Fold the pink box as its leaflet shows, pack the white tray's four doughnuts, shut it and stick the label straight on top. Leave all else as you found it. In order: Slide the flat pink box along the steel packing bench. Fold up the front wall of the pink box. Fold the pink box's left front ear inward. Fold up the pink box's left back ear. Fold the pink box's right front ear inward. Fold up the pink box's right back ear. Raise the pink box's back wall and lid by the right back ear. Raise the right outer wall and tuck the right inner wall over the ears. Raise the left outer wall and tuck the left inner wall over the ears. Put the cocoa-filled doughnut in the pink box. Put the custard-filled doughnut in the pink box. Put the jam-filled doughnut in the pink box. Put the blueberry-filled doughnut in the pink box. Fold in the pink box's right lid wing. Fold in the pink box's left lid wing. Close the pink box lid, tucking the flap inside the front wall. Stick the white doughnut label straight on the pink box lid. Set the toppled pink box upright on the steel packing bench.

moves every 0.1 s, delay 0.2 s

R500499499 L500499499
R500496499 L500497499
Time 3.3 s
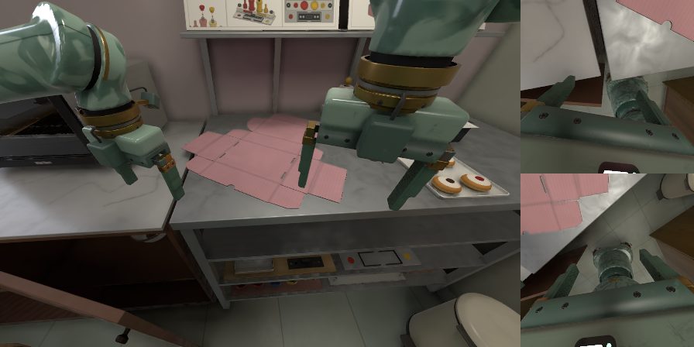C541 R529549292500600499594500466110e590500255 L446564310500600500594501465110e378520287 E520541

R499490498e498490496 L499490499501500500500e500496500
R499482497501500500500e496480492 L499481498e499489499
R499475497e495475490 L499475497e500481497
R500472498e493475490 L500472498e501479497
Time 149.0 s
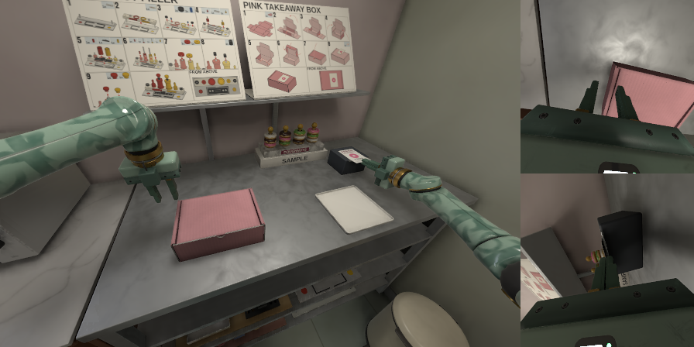C535 R604593400464514592505599487000e617580277 L435583336498600508597500526032e399537270 E482535

R504477481e514490482
R502473475502498501500e515490476
R496471469505497501500
R478480470506496501500
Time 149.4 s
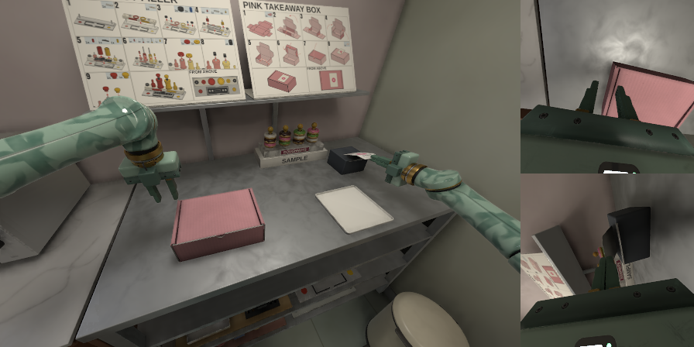C535 R605583391463513592504599488000e624576268 L435583336498600508597500526032e399537270 E482535

R460492476505496501500
R451498480505496502500
R450500481505496502500
R451500480505496501500
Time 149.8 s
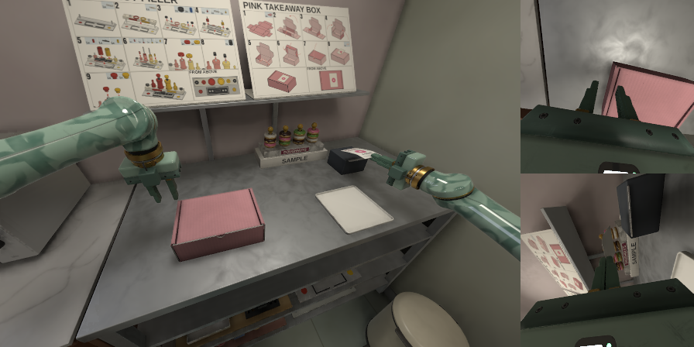C535 R590578380457505590502600496000e626577259 L435583336498600508597500526032e399537270 E482535

R451499480506496501500
R451500480505496502500
R450500480505496502500
R450499481505496501500e498499511
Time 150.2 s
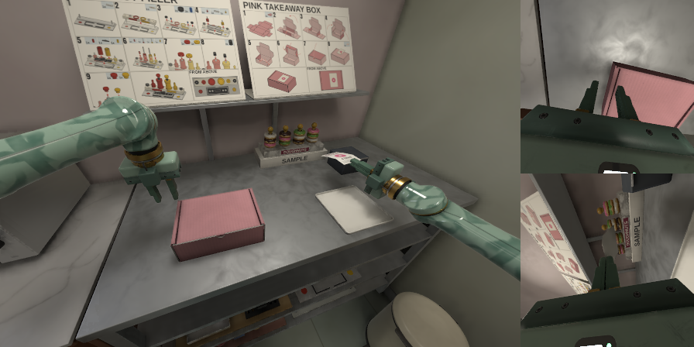C535 R569578371453497588500600504000e626576258 L435583336498600508597500526032e398537270 E482535

R450499481505496501500
R451500481505496501500
R451499480505497501500
R451499480501499501500
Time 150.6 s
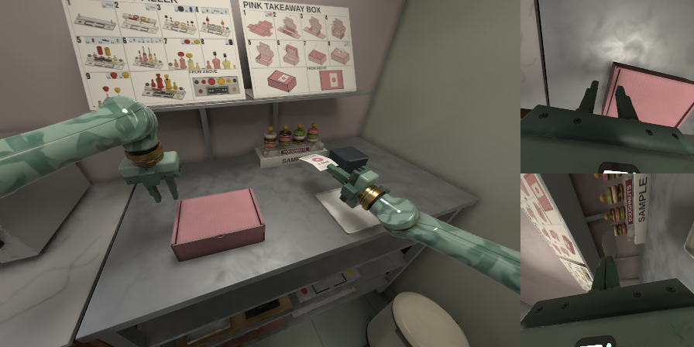C535 R547578363448489585498599511000e625577264 L435583336498600508597500526032e399537270 E482535

R454500481497502499500e488501528
R455502480495503498500e484503531
R455502480494503498500e477511530
R456502480494504498500e470517530
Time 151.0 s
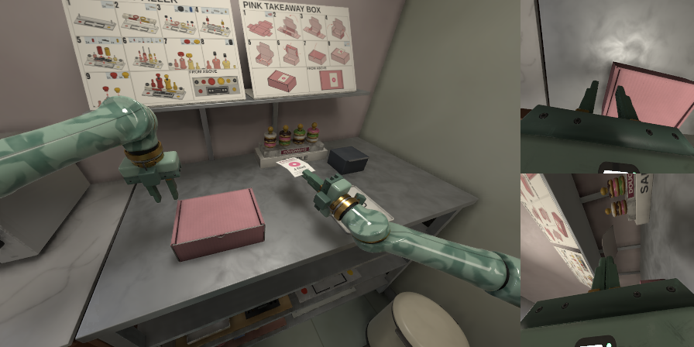C535 R527578355450491586498600509000e618580275 L435583336498600508597500526032e399537270 E482535

R456501480494504498500e463519531
R456501480495503498500e458518531
R456501480495503498500e452518529
R456501480495504499500e445516528
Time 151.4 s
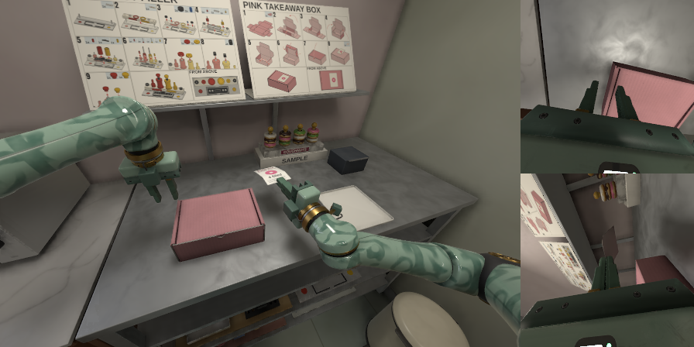C535 R507578346456499590501600501000e602588289 L435583336498600508597500526032e399537270 E482535

R456501479495504499500e441513525
R459501476495504498500e441511519
R462502472494504498500e440510512
R466502466495505499500e441510505
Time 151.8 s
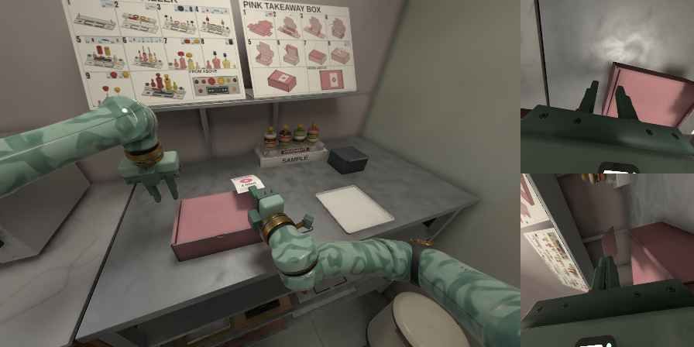C535 R488579337461507592503600494000e578594299 L435583336498600508597500526032e399537270 E482535

R472502466496504499500e447509498
R484501477497502499500e467506496
R496500493e489502498
Re499500499
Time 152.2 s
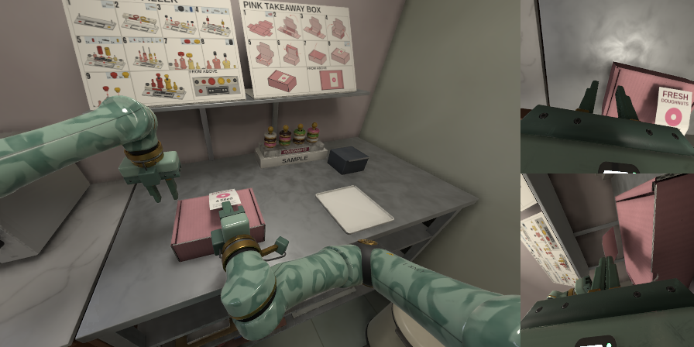C535 R476580324466513593504599487000e557598300 L435583336498600508597500526032e399537270 E482535

hold
R500501500500501500500 L503500500
R500507500500502500500e499498501 L519500505
R500513501500503500500e499496503 L537500511
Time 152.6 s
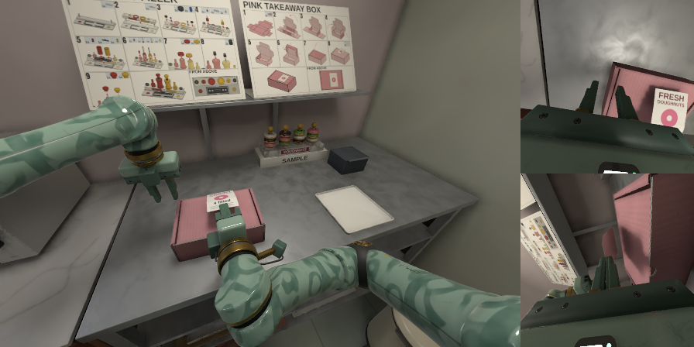C535 R476581324467514594504599487000e556599299 L437583337498600508597500526032e399537270 E482535

R501515502e501498502 L545499513
R501516501500501500500e504501499 L545499513
R500517499e505502498 L545499513
R500515499 L543501512
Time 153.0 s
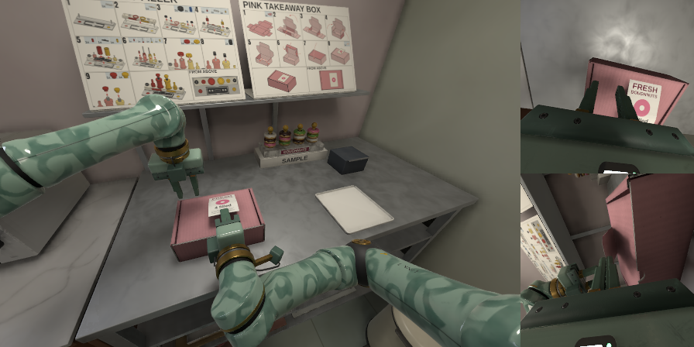C535 R476588325470514594503599487000e557598300 L456583342497600508597500526032e414536278 E482535

R501509500 L534513510
L524524507
L512524503
L503517501
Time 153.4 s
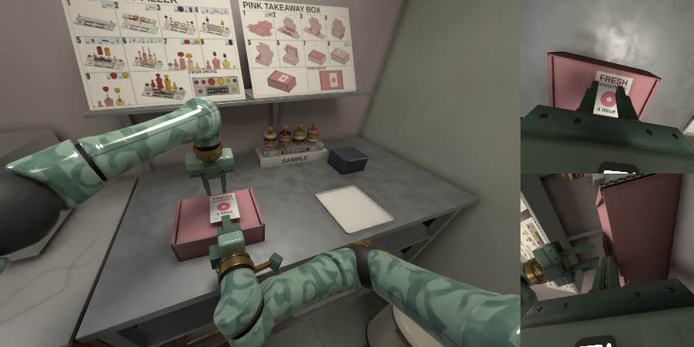C535 R476591325470514594503599487000e558598299 L468589346497600508597501526032e428539282 E482535

L500509500
hold
L500502499500501500500
hold
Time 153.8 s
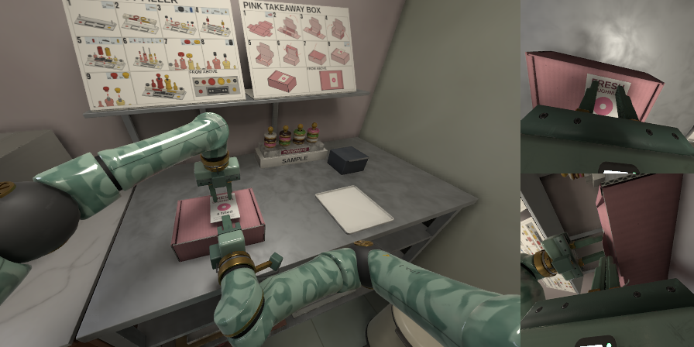C535 R476591325470514594504599487000e558598300 L469593347497600508597500526032e429542283 E482535

hold
hold
R500499499
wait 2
R500499499500500500510
hold
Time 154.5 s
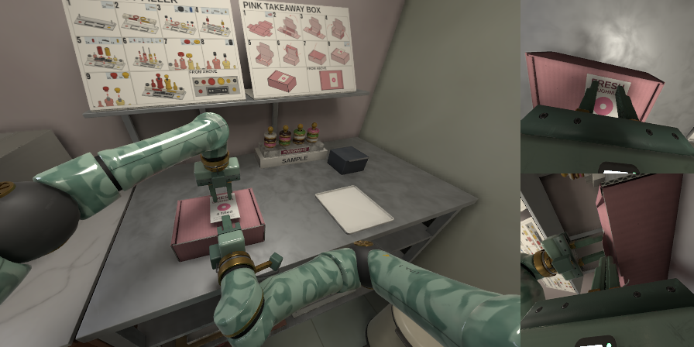C535 R476591325470514594504599487000e558598300 L469593346497600508597501525032e429542283 E482535

hold
hold
R501500496500498501500
R504500491500493501500
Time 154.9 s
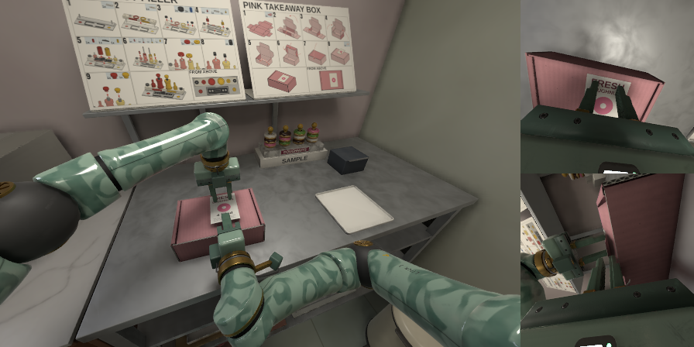C535 R476591325470514594503599487010e558598300 L470593346497600508597500525032e429542283 E482535

R506500487499489501500
R507501487499488501500
R508503484500487501500
R510505479500485502500
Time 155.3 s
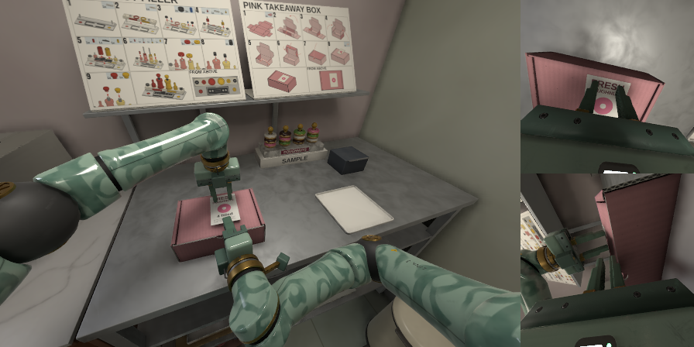C535 R478591320457514589504599486010e566594303 L469593346497600508597500525032e429542283 E482535

R508511482499483502500
R505521493498481502500
R503524501498485501500
R503523503
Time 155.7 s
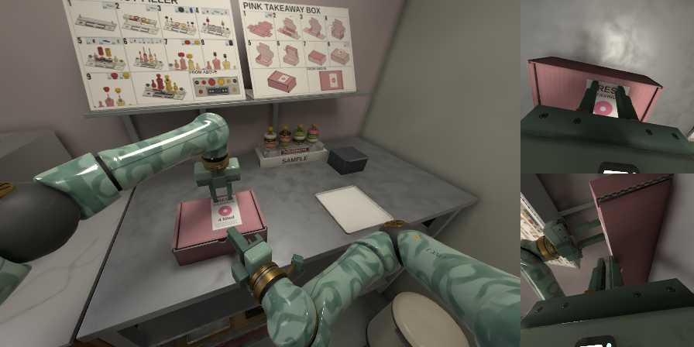C535 R480592315435508576501600490006e579583307 L469593347497600508597500525032e429542283 E482535

hold
hold
R502520504
L500502498
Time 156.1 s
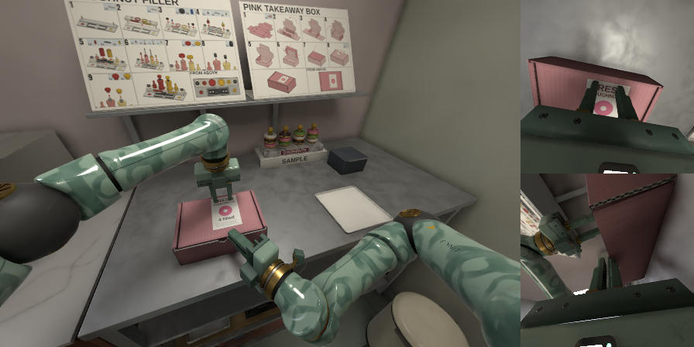C535 R481593315430505572500600492005e583580308 L470593347498600509597500525031e429542284 E482535

R502520504 L502503491
L504503485
L505503483
L505503482
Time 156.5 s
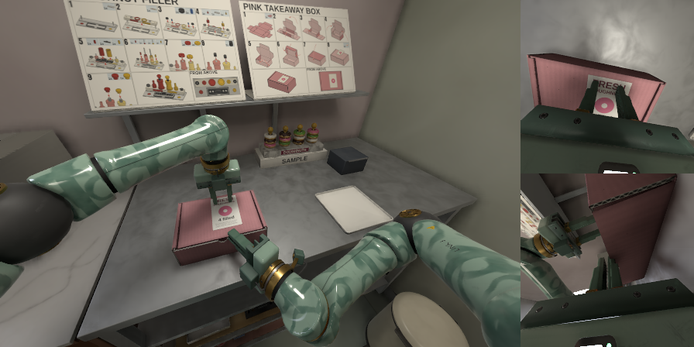C535 R481593315430505572500600492005e583580308 L471593342497600509597500525032e425542283 E482535

L505503482
R502520504494501495500 L505503483
L505503483
L505503483
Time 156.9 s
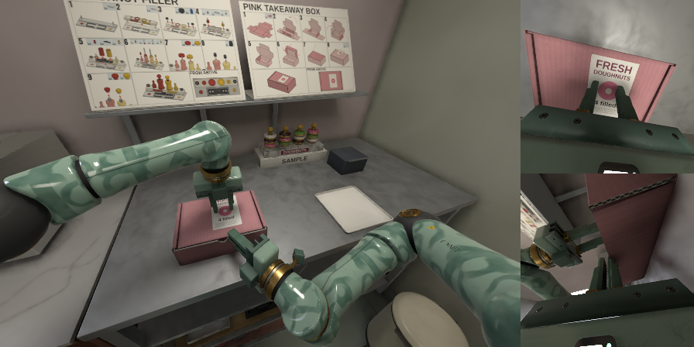C535 R481593315430506572500600492005e583580308 L473594335497600509597500525032e420541281 E482535

R502520504494501496500 L505503483
L505503483
L505503483
L504503487
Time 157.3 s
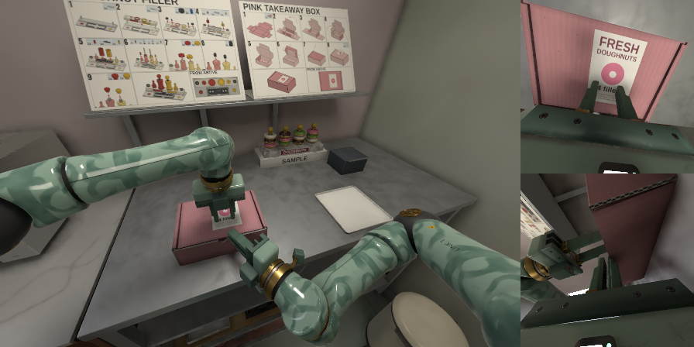C535 R481593315430506571500600492005e583580308 L474594327497599510597500525031e417539280 E482535

L502503494
hold
L500502501
hold
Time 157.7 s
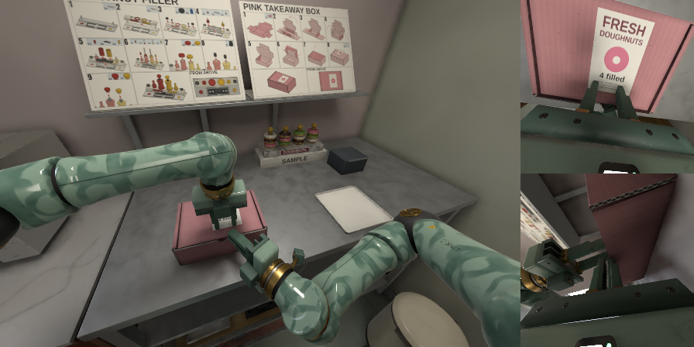C535 R481593315430506571500600492005e583580308 L476594323497600509597500525032e416538280 E482535

R506520503494498496500 L499492501
R513519502494493497500 L497472501
R521518501494490497500 L488464499500499500540
R524518499494489497500 L474472494499500500540
R523517499494489497540 L462484491499500500540
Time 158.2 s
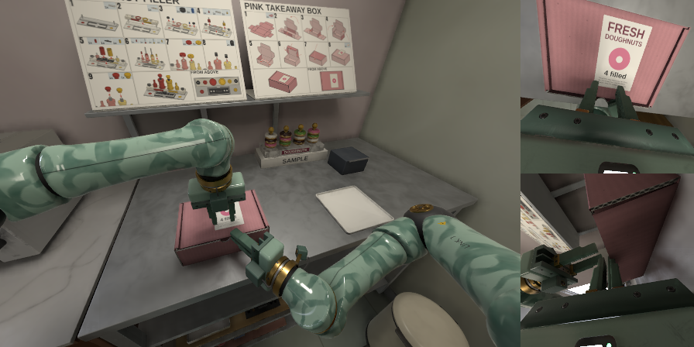C535 R484593314423505564500600492006e591574307 L473584322498600509597500525046e414532278 E482535

R523516500494488497540 L456490490500500500528
R523516501495488497540 L456494489e463502478
R500502503499500500500 L510504506e509499505
Le525498515
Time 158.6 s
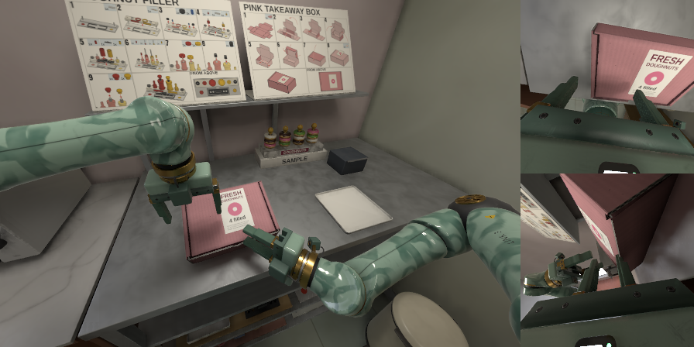C535 R490595313416507554501599489046e601567304 L455579317498600509597499525100e398529270 E482535

R502494499501500501472
hold
hold
R500501500 L501501501
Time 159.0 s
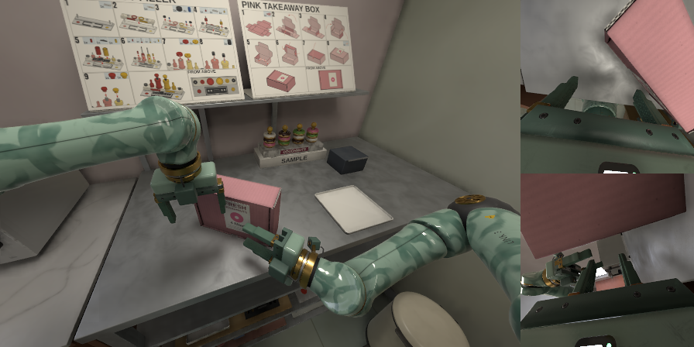C535 R490591312415502553498600492018e602566303 L462580319498600509597500525100e404529272 E482535

hold
hold
R500500500
R500496500e503500495 L500496500e501491498
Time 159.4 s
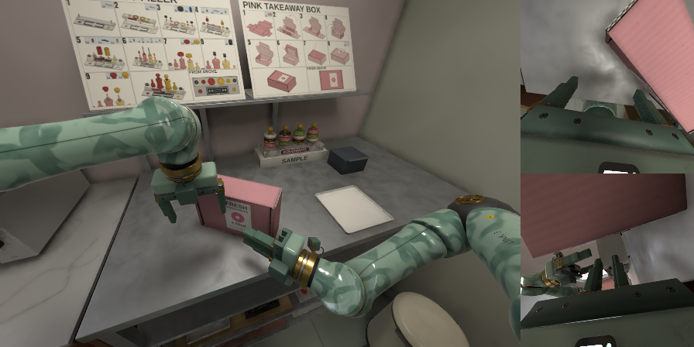C535 R489591312415503553498600492018e601566303 L462580319498600509597500525100e404529272 E482535

R501489499e506498489 L500489499e503478494
R501481498e507492486 L501480498501500500500e505469492
R500476498e507488486 L501476498e506467491
R500473499e506485487 L500473499e507466491
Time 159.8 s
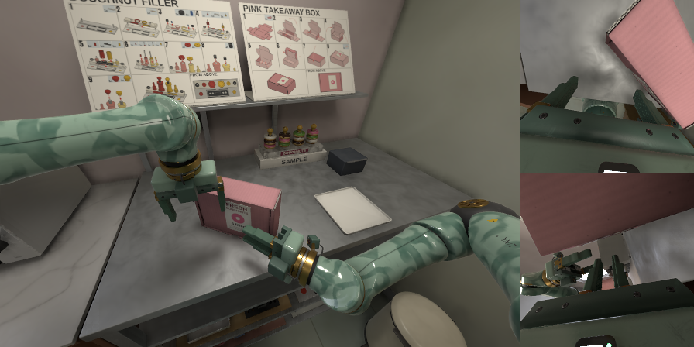C535 R489590314416503553498600492018e603569301 L462579321498600509597500525100e405524272 E482535

R500475500e504484489 L499476500e506471492
R500479500e503484491 L500479500e505476494
R500482499e502485492 L500482499e505480495
R500482500e502485492 L500482500e505480495
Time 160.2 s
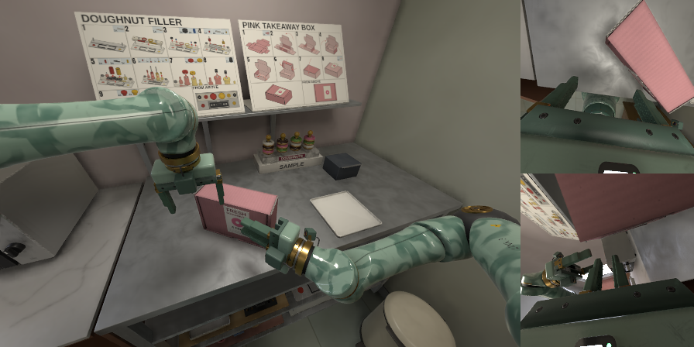C535 R487589318415503553498600492018e603572301 L460578325498600509597500525100e406522273 E482535

R500481500e502484492 L500481500e505479495
R500481499e502484492 L500482500e505479496
R500483500e502486491 L500483500e505480496
R500487501e501488490 L500487500e504483497
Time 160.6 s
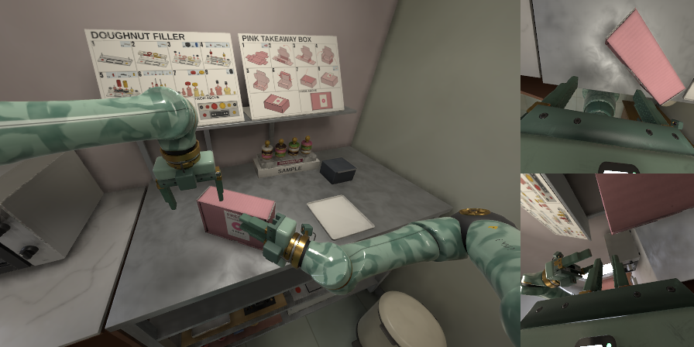C535 R486589321415503553498600492018e603573300 L459578329498600509597500525100e407520274 E482535

Re501495492 Le503491499
L500499500499500500500
hold
hold
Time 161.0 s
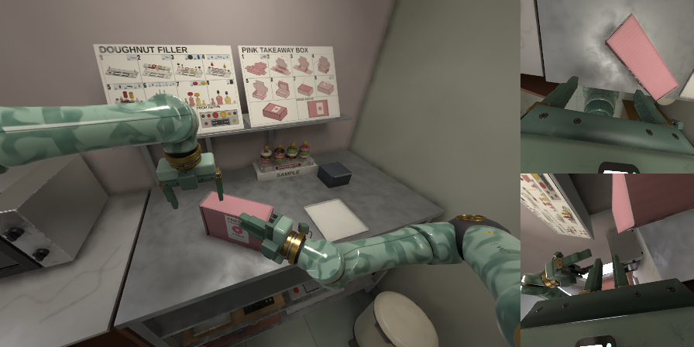C535 R486592324415503553499600492018e603576300 L459581331498600508597500525100e408522276 E482535

hold
R508500500498502500482 L495504505505500493460
R516501502496504500500 L490509511510499487460
R518502503496505501500 L487511513511499485460
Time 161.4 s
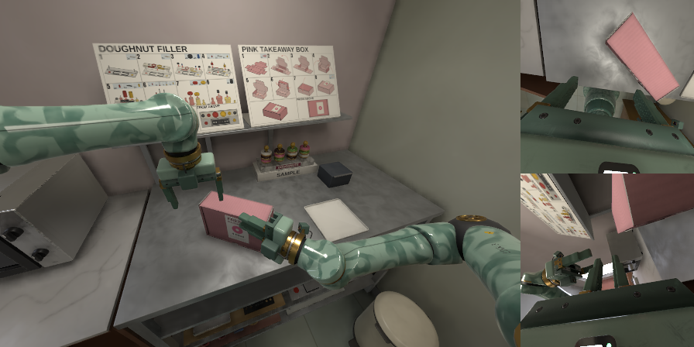C535 R488592324417504555498599490000e603576299 L457582333504599513596492525085e405523274 E482535

R518501504496506501500 L488510513511500485460
R519501504496506501500 L489510513511500485460
R518502504496506501500 L489510513511500485460
R518502503496505501500 L488510514511499485460
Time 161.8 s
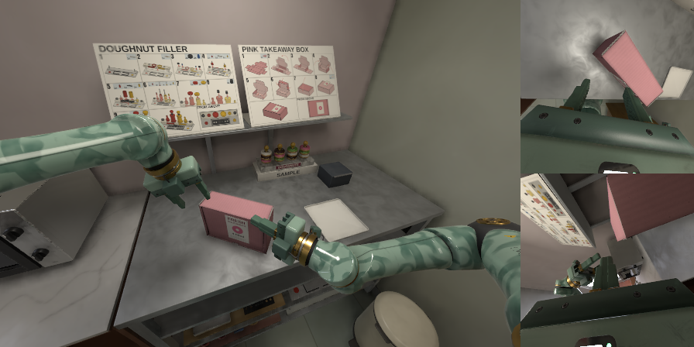C535 R495593326421506561496599485000e609573295 L453587338524593527593470523060e392535268 E482535

R518502503496505500500 L488510513511499485500
R519503504496506500500 L489510513511500485500
R518504504496506501500 L489510513511500485460
R516508504496506501500 L489511513511499485480
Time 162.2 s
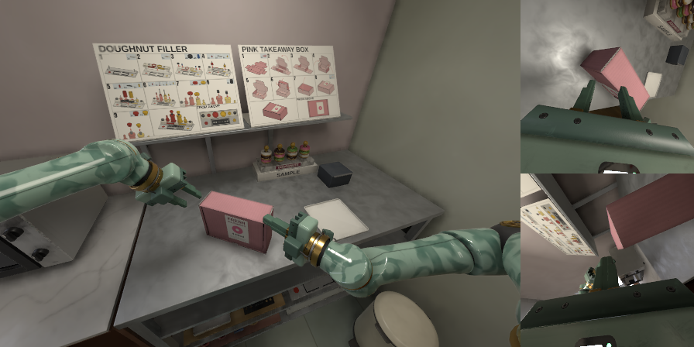C535 R505594327427511567494597478000e614570291 L447592345546578543581444515005e383549261 E482535

R513511505496505501500 L489511513511499485500
R510514506496505501500 L490512513511500485500
R507516506496505500500 L492514513511500485500
R505517505497504500500 L494515512511499485500
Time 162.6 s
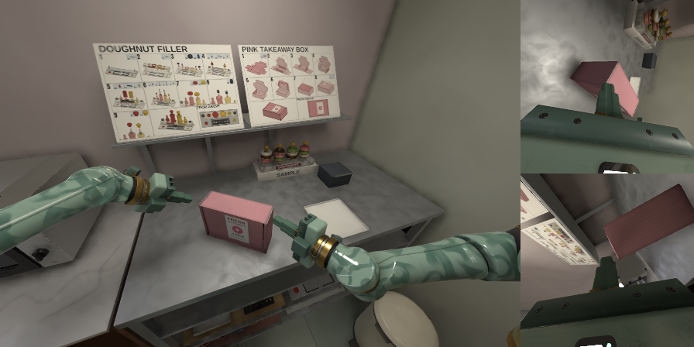C535 R510599330431513572491596473000e616570288 L443597350560560553568427507000e380563254 E482535

R504517505 L496516512511499485500
R505518505 L498517511511499485500
R505517505 L499518510511499485500
R504517505 L500518510512500485500
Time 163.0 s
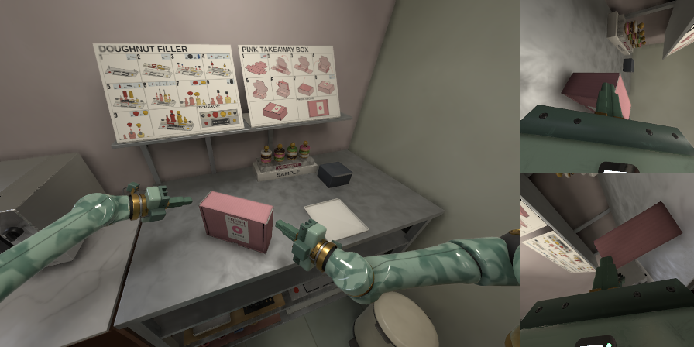C535 R512607332434515574490595471000e615573288 L441604355571536561549413494000e386580251 E482535

R502517506 L502517510512500486500
R499516508 L506516509510499487500
R496515508 L511514507508499489500
R493513509 L516512505505499493500e531517506
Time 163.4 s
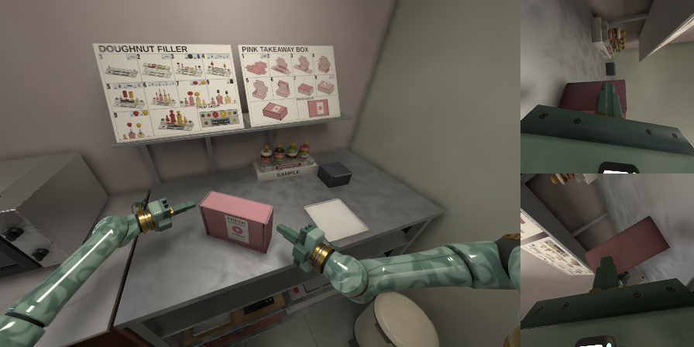C535 R512614335434515574490595471000e614576288 L442612359575509565529406480000e400595252 E482535

R491511509 L517509504e524512504
R494506505 L511505502e512506502
L503500500
R500500499
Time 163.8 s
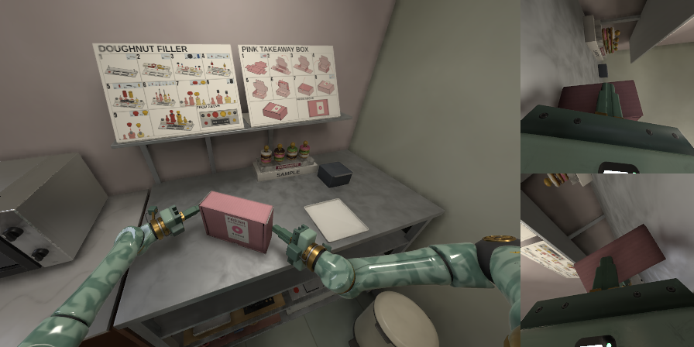C535 R509619338434515574490595471000e610579289 L448616361575502566523406476000e410600254 E482535

hold
R500500500
R497499501 L504499499
R494499501 L507499497
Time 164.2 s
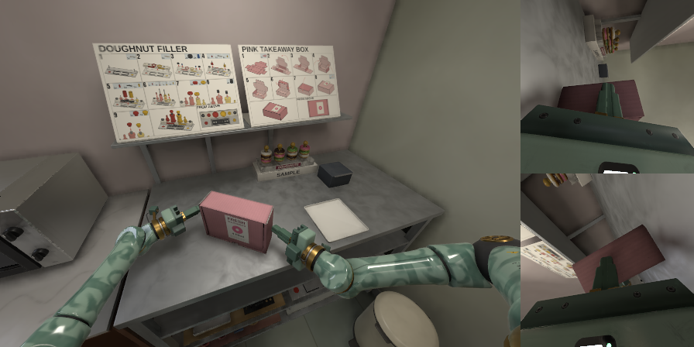C535 R509619338434515573490595471000e610579290 L448616361575502566523406476000e410601253 E482535

R494499501 L508500496
R494499502 L507500497
L506500498
hold
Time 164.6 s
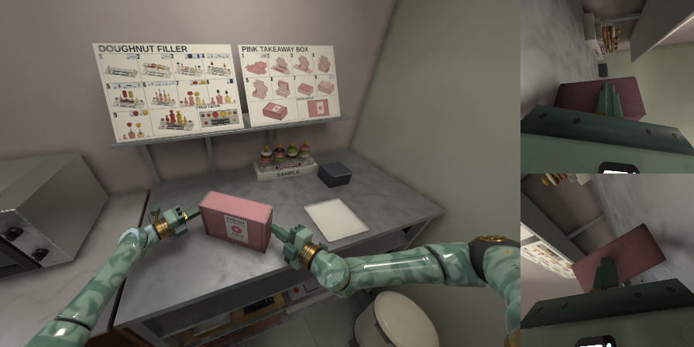C535 R507619339434516574490595471000e609580291 L450616360575502567524406477000e410602252 E482535

R496499501
hold
R497499502499500501500 L507499499
R498498506495500502500 L508498504496502502500
R501497510491500503500 L509497509491502503500
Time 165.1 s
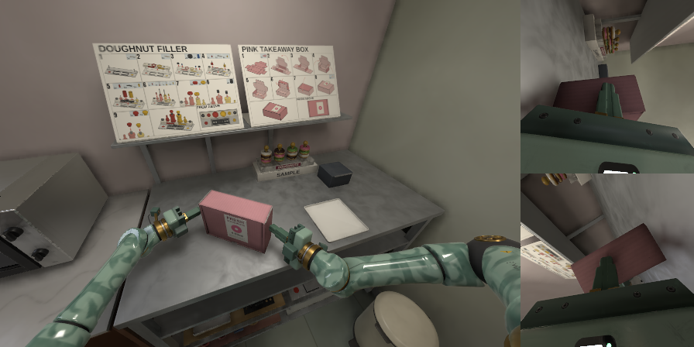C535 R508619339434516574489595469000e609580291 L450616360574503567524406477000e410602252 E482535

R502496513489500504500 L510497511489502504500
R502496513489499505500 L509498511489502504500
R501496512490499505500 L509498510489501504500
R501497512489499505500 L508499509489501504500
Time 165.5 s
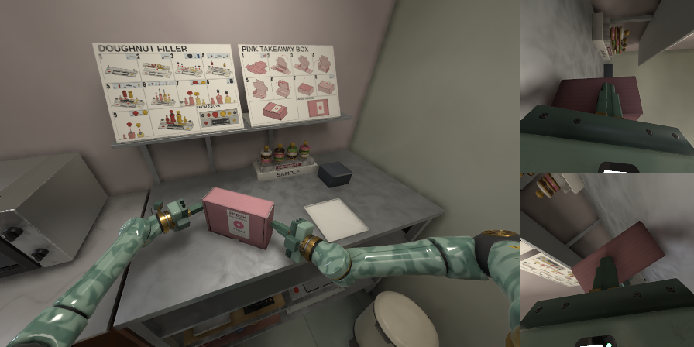C535 R510618344433525570484588455000e611576291 L452615365574517565529405493000e408596257 E482535

R500498510489497504500 L506500503489499504500
R499499508489494504500 L503501496488496504500
R498499506489493504500 L501501490488494503500
R497500506489492504500 L501502488489494503500
